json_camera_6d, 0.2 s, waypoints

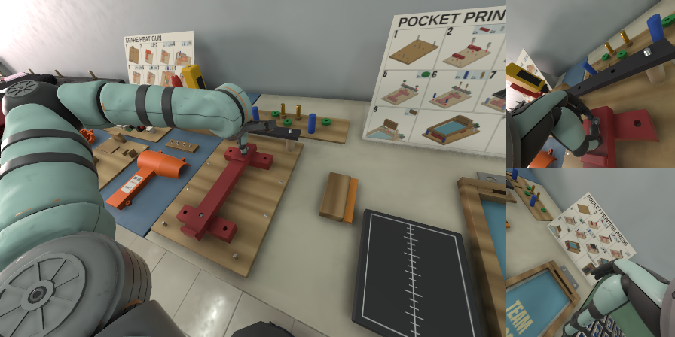R 481 -2 130, 16 67 72, 26 -74 63, 81, tips 13 -10 103, 18 89 104, 3 90 105. L -25 -53 529, 15 67 72, 17 70 -69, 3, tips 14 -27 91, 16 -49 92, 5 -37 55. Base. Head 36 35. Camera 1252, -16 -67 -72
{"right": {"position": [0.481, -0.002, 0.130], "rotation": [-0.953, -0.090, 0.291, 0.260, -0.735, 0.626], "gripper": 0.081, "thumb": [0.013, -0.010, 0.103], "index": [0.018, 0.089, 0.104], "middle": [0.003, 0.090, 0.105]}, "left": {"position": [-0.025, -0.053, 0.529], "rotation": [0.973, -0.232, 0.008, 0.173, 0.703, -0.690], "gripper": 0.003, "thumb": [0.014, -0.027, 0.091], "index": [0.016, -0.049, 0.092], "middle": [0.005, -0.037, 0.055]}, "base": [0.000, 0.000, 0.000], "head": [0.632, 0.604]}

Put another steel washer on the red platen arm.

{"right": {"position": [0.481, -0.002, 0.130], "rotation": [-0.953, -0.090, 0.290, 0.260, -0.735, 0.626], "gripper": 0.081, "thumb": [0.013, -0.010, 0.103], "index": [0.018, 0.089, 0.104], "middle": [0.003, 0.090, 0.105]}, "left": {"position": [-0.024, -0.052, 0.531], "rotation": [0.973, -0.232, 0.008, 0.173, 0.703, -0.690], "gripper": 0.000, "thumb": [0.014, -0.029, 0.090], "index": [0.016, -0.047, 0.091], "middle": [0.005, -0.037, 0.056]}, "base": [0.000, 0.000, 0.000], "head": [0.632, 0.604]}
